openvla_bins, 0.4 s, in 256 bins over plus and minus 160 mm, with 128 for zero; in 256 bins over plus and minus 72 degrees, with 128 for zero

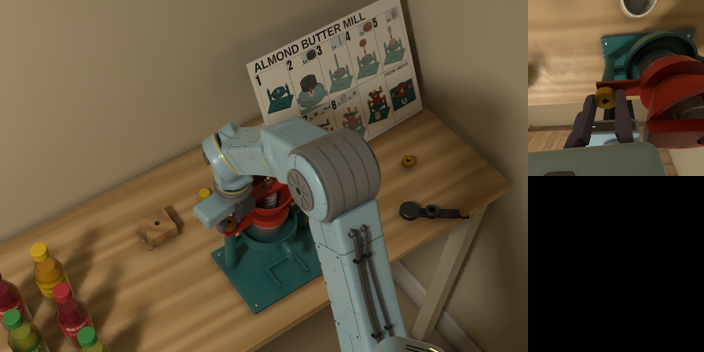R -56 78 1327, -1 62 79, 74 -52 42, 26. Base. Camera 2062, 1 -62 -79

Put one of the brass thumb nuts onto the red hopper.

122 124 131 128 88 77 147 128 128 128
